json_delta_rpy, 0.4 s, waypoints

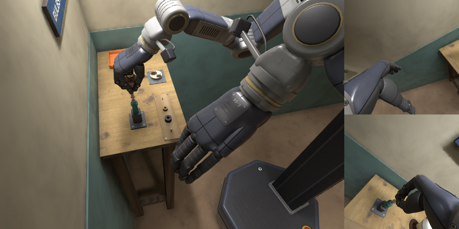R 544 -370 164, 5 -3 -100, 98 -20 6, 0, tips 16 38 124, 24 50 125, 6 56 125, -10 41 62, -22 39 56. L 492 -50 274, 0 0 -100, -100 0 0, 96, tips 15 12 123, 21 -106 124, 4 -106 125, -13 -107 122, -28 -104 102. Base. Camera 628 101 619, -26 -57 -78, -91 42 0

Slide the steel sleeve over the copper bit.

{"right": {"position": {"x": -0.1, "y": -0.3, "z": -13.3}, "thumb": {"thumb_x": 0.0, "thumb_y": 3.0, "thumb_z": -0.6}, "index": {"index_x": -0.3, "index_y": -0.9, "index_z": -0.3}, "middle": {"middle_x": -0.1, "middle_y": -2.6, "middle_z": -1.0}, "ring": {"ring_x": 0.0, "ring_y": 0.1, "ring_z": -0.2}, "little": {"little_x": 0.7, "little_y": 0.1, "little_z": 0.4}}, "left": {"position": {"x": 0.0, "y": -0.2, "z": 0.0}}, "base": {"forward": 0.1, "left": 0.1, "turn_left": 0.0}}
